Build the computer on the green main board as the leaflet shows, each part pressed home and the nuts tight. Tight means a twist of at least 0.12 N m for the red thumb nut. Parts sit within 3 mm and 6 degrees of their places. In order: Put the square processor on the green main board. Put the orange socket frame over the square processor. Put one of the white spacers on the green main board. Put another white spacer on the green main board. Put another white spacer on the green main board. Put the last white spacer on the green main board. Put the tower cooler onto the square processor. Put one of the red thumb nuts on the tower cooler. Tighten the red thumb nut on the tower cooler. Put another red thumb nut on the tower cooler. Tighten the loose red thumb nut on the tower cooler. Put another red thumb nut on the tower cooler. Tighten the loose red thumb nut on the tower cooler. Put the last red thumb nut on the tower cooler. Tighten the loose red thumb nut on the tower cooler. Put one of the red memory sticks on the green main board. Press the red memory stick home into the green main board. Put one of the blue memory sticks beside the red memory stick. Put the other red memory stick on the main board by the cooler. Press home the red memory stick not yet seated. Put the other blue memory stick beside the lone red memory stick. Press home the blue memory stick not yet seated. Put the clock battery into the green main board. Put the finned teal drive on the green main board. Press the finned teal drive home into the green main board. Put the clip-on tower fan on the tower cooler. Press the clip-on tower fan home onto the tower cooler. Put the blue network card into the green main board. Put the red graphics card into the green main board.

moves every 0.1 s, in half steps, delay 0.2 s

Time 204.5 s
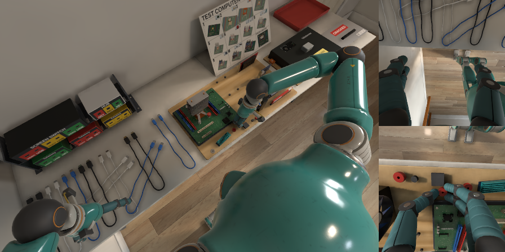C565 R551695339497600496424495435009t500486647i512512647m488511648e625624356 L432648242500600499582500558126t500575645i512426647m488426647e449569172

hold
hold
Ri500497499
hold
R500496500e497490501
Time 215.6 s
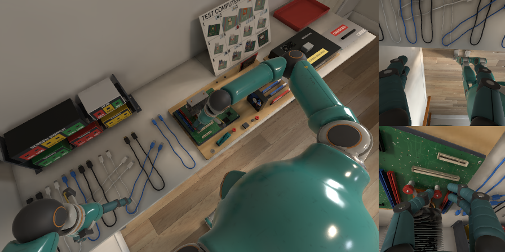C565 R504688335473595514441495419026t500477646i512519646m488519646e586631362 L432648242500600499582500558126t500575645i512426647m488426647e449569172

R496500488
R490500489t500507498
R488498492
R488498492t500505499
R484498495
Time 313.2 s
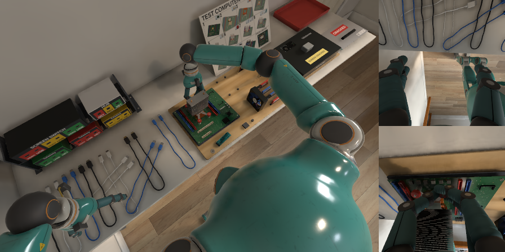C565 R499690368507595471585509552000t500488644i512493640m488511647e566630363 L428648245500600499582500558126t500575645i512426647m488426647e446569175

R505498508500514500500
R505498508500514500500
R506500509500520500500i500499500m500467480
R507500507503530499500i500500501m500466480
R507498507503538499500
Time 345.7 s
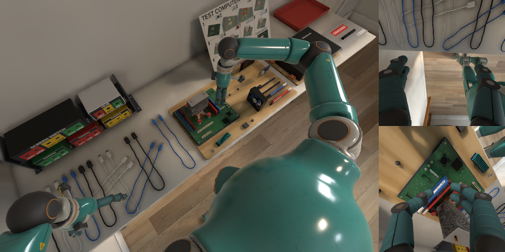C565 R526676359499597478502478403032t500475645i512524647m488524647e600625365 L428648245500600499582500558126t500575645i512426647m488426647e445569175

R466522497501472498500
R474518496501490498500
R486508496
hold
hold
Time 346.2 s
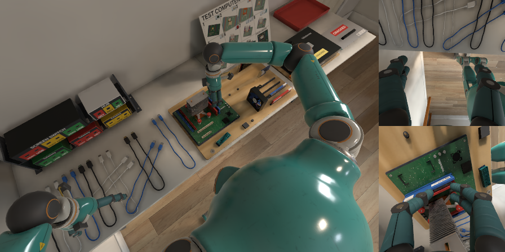C565 R519680359506598480525479405032t500475645i512524647m488524647e590627366 L428648245500600499582500558126t500575645i512426647m488426647e445568175

hold
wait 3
R497508501499498502500
R497514501497498501500
R500518500
R500520500
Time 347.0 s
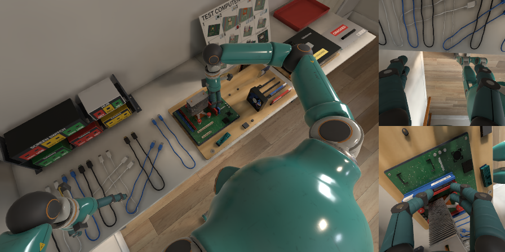C565 R519681359506598479526478406032t500475645i512524647m488524647e590628366 L428648245500600499582500558126t500575645i512426647m488426647e445568175

R501524498
R502530497t500497502
R505536496t500495503
R506540494t500493504
Rt500491505
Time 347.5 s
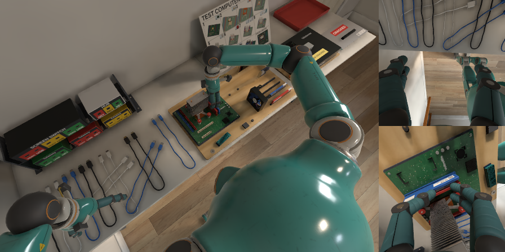C565 R518683360504598481526481405026t500481642i512524647m488524647e590629366 L428648245500600499582500558126t500575645i512426647m488426647e445568175

R506538490t500489506
Rt500487506
Rt500485507
Rt500484507
Rt500483507
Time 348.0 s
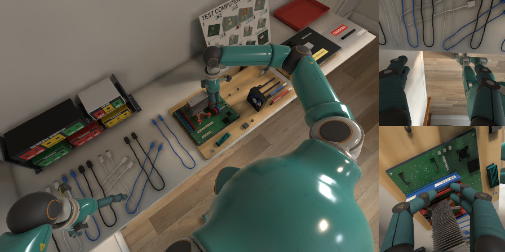C565 R518683360504598482526482405025t500482642i512524647m488524647e590629366 L428648245501600499582500558126t500575645i512426647m488426647e445569175

R505534489t500482507
R504514490t500481506
R505492492t500480506
R506482499t500482504
R510472506
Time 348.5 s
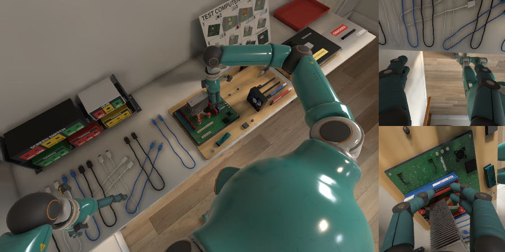C565 R519681358505598481526480406033t500474647i512524647m488524647e590629366 L428648245501600499582500558126t500575645i512426647m488426647e445569175

R529464511t500500499
R550458515497502501500t500514498i500495500m500495500
R552464512500518500500t500522497i500494500m500494500
R546472506501538498500t500519497m500494499e556472493
R553484503501562498500t500511498i500494500m500494500e575470486
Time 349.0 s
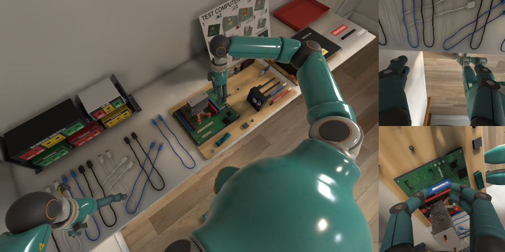C565 R527672361504598479521479405031t500473648i512521647m488521647e599624366 L428648245500600499582500558126t500575645i512426647m488426647e445568175

R566494504503580499500t500506498i500496499m500495499
R576498503503586499500t500513494i500489496m500489496
R577498502501588498500t500504499i500497499m500497499
R574498502501588498500t500508497i500493498m500494498
R574500502503588499500t500494503i500503502m500503502
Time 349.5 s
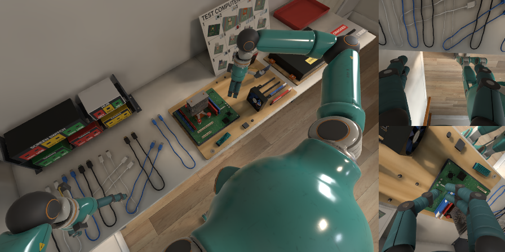C565 R545670362492598483453481414003t500491642i512511645m488511645e623615358 L428648245500600499582500558126t500575645i512426647m488426647e445568175

R575500501504588498500
R575498501502588497500
R574498502499588497500
R573498504498588496500
R572498503498588496500
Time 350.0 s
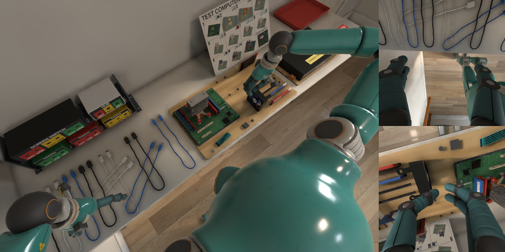C565 R563669363485599495407484468011t500486645i512513647m488513646e640602345 L428648245500600499582500558126t500575645i512426647m488426647e445568175

R573498501498588496500e526444433
R574498502498588496500e520450435
R572500503499588497500e514456440
R569506503499586497500
R560516503498578496500
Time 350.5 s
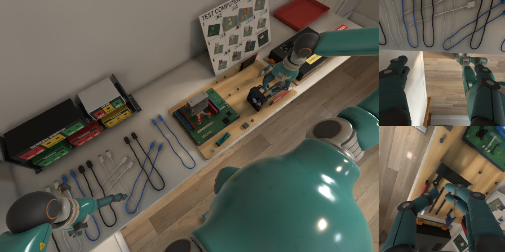C565 R585668365489599506417488555011t500485645i512514647m488513646e650583323 L428648245500600499582500558126t500575645i512426647m488426647e445569175

R539548501498548496500
R516574501
R503562499500502500500
R500532500
R500510500
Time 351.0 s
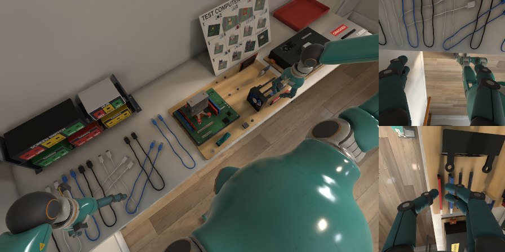C565 R594681365494599508443490581011t500485645i512514647m488513646e649582324 L428648245500600499582500558126t500575645i512426647m488426647e445569175

R500504500
hold
hold
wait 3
R500512500
R500526500
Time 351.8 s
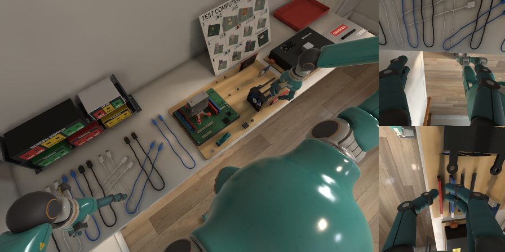C565 R594682365494599508443490581011t500485645i512514647m488513646e649583324 L428648245500600499582500558126t500575645i512426647m488426647e445569175

R500534500
R500534500
R500526500
R500514500
hold
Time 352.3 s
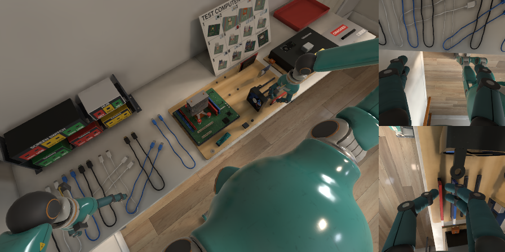C565 R594689365494599508443490581011t500485645i512514647m488513646e648586328 L428648245500600499582500558126t500575645i512426647m488426647e445569175

hold
Rt500504500i500496500m500496500
Rt500505500i500495500m500495500
Ri500495500
Rt500505500i500495500m500495500
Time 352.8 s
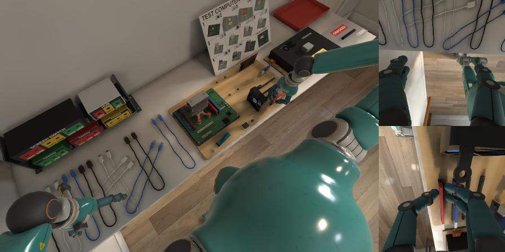C565 R594690365494599508443490581006t500488645i512511647m488511647e648587329 L428648245500600499582500558126t500575645i512426647m488426647e445569175

Rt500502499i500498499m500498499
Rt500507497i500495498m500495498
Rt500511494i500491496m500492496
Rt500513494i500490496m500491496
Rt500513494m500490496
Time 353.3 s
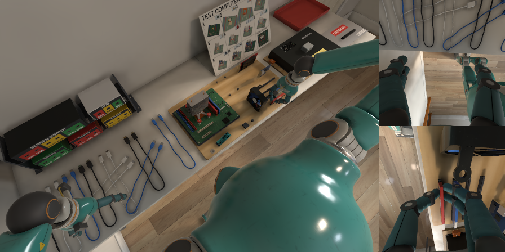C565 R594690365494599508443490581003t500489645i512509647m488509647e648587329 L428648245500600499582500558126t500575645i512426647m488426647e445569175

Ri500490496
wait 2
R500496500
R498492499
R498484499
R500476500
R500450500
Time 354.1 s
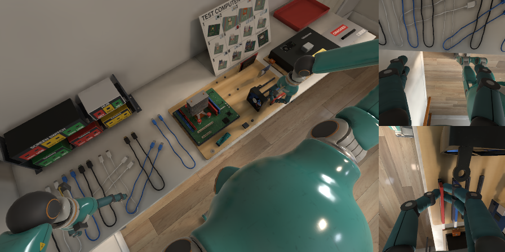C565 R594689365494599508443490581002t500490645i512509647m488509646e648586328 L428648245500600499582500558126t500575645i512426647m488426647e445569175

R499424497
R492402495500496500500
R477396488500488500500e511480460
R442424468500470500500
R408458451498454499500
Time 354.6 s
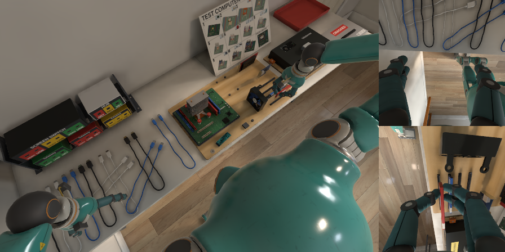C565 R592670364493599509441489580002t500490645i512509647m488509646e650578318 L428648245500600499582500558126t500575645i512426647m488426647e445568175

R393478444499446497500
R391480445500444500500
R389480444500444500500
R390480442500446500500
R389480444500446500500e384602623
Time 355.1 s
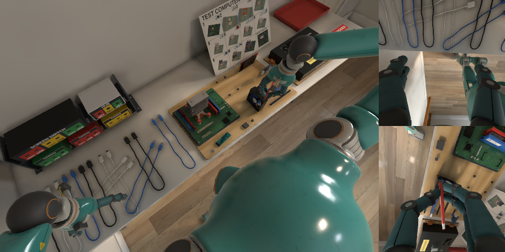C565 R567660350491599505412490546002t500490645i512509647m488509646e644595339 L428648245500600499582500558126t500575645i512426647m488426647e445568175

R389480444500446500500
R388478441500444500500
R391480440500444500500
R388480441500444500500
R388480441500444500500e350494516
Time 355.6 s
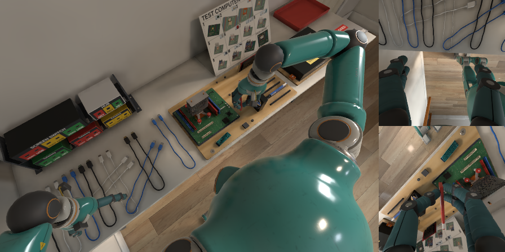C565 R537654335490599500401490497002t500490645i512509647m488509646e605615365 L428648245500600499582500558126t500575645i512426647m488426647e445568175

R391480440500444500500e362476500
R396486444499448502500e375480487
R421528457499460502500e409516487
R448572474499474502500
R478608491
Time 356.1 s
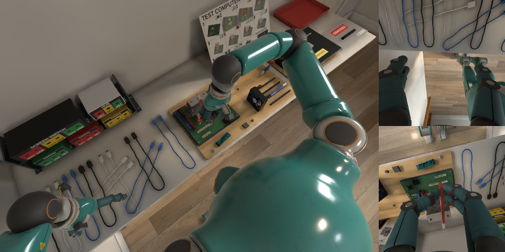C565 R509650319491600495414490449002t500490645i512509647m488509646e570613364 L428648245500600499582500558126t500575645i512426647m488426647e445568175

R491614504
R486598529502500501500
R475570555
R468548570
R470534569
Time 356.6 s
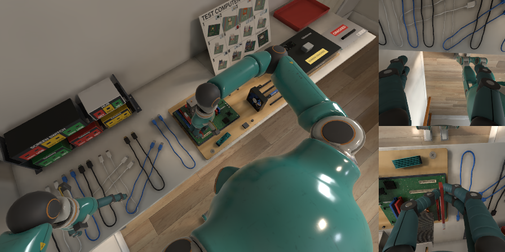C565 R502676321492600495419490443002t500490645i512509647m488509646e569629364 L428648245500600499582500558126t500575645i512426647m488426647e445569175

R478518550
R487508527
R495502508
R499502502
hold
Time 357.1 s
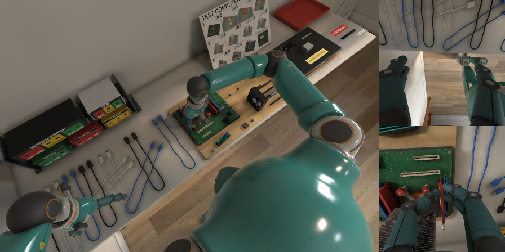C565 R496683334492600495419490443002t500490645i512509647m488509646e570631364 L428648245500600499582500558126t500575645i512426647m488426647e445569175

hold
hold
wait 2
R500502500499500502500
R502506501497500505500
R501508503497500508500
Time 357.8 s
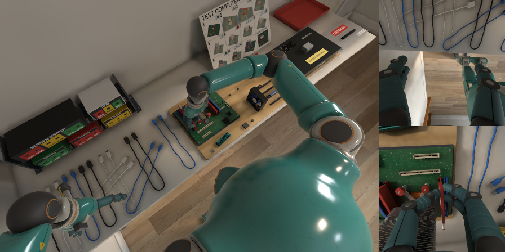C565 R496683334491599495419490443002t500490645i512509647m488509646e571631364 L428648245500600499582500558126t500575645i512426647m488426647e445569175

R501506503
R500506500
R500508500
R500512500
R500512500
